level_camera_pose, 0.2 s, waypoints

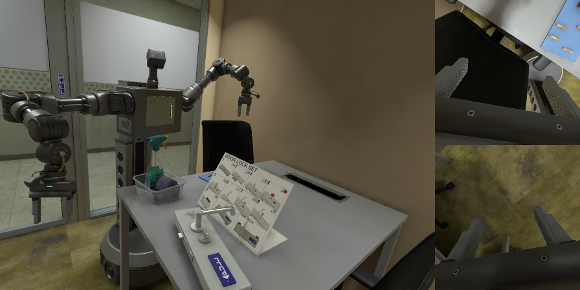R -475 463 627, 7 97 -23, -98 1 -22, 75. L 196 182 1542, 0 100 0, -57 0 -82, 110. Base. Camera 1313, 3 26 97, 99 -10 0
R381616407507597477402501478075 L549546635500600500443500418110 B500500500

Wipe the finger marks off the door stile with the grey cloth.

R400616427509598482405503468075 B500500499
